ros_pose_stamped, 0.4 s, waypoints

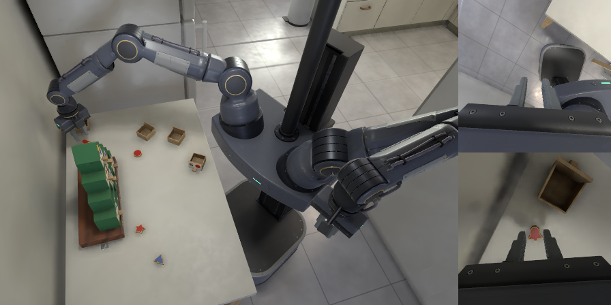R 509 -567 44, -1 0 -100, -98 -19 0, 30. L 236 322 295, 0 0 -100, 0 -100 0, 25. Base. Camera 661 361 1012, -45 -41 -80, -73 68 7
right_pose: {position: {x: 0.5089, y: -0.5675, z: 0.0443}, orientation: {x: 0.771, y: -0.637, z: -0.002, w: 0.001}}
right_gripper: {position: 0.0298}
left_pose: {position: {x: 0.2356, y: 0.3222, z: 0.2948}, orientation: {x: -1.000, y: -0.002, z: -0.002, w: 0.000}}
left_gripper: {position: 0.0248}
base: {forward: 0.0000, left: 0.0000, turn_left: 0.000}

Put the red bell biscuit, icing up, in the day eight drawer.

right_pose: {position: {x: 0.5088, y: -0.5672, z: 0.0169}, orientation: {x: 0.773, y: -0.635, z: 0.000, w: 0.001}}
right_gripper: {position: 0.0253}
left_pose: {position: {x: 0.2356, y: 0.3229, z: 0.2946}, orientation: {x: -1.000, y: -0.002, z: -0.002, w: -0.001}}
base: {forward: -0.0001, left: 0.0000, turn_left: 0.000}
